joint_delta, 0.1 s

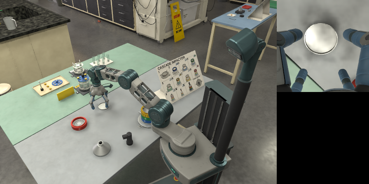R joints 68 -8 51 56 0 73 -90, 374 -597 48, 0 0 -100, 86 51 0, 114, tips 0 -67 157, 67 0 158, 0 67 157, -66 0 157. Torso joints 594. Base. Camera 605 634 1063, -32 -73 -61, -91 42 -2

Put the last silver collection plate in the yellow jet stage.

R503499495510500496498501t500500500i501500500m500500500r499500500 B500500500
